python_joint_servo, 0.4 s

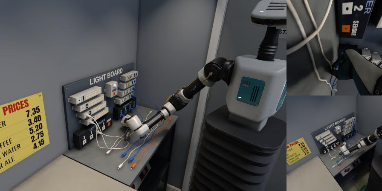R joints -13 39 76 -13 -94 59, 150 -640 13, -73 -23 -65, 27 -96 4, 0, tips 15 41 125, 17 55 127, 6 44 71, -10 40 63, -21 39 56. Torso joints 457. Base. Camera 900 194 701, -66 -65 -38, -71 70 6
arm.servo_j([-0.235, 0.688, 1.329, -0.232, -1.637, 1.034])
arm.gripper.move(0.000)
arm.move_thumb(0.015, 0.041, 0.125)
arm.move_index(0.017, 0.055, 0.127)
arm.move_middle(0.006, 0.044, 0.071)
arm.move_ring(-0.010, 0.040, 0.063)
arm.move_little(-0.021, 0.039, 0.056)
torso.move(0.457)
base.move(0.000, 0.000, 0.000)

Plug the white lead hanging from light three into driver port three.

arm.servo_j([-0.204, 0.670, 1.311, -0.250, -1.637, 1.018])
arm.move_thumb(0.016, 0.054, 0.120)
arm.move_index(0.019, 0.038, 0.120)
arm.move_middle(0.006, 0.044, 0.066)
arm.move_ring(-0.010, 0.040, 0.059)
arm.move_little(-0.020, 0.040, 0.054)
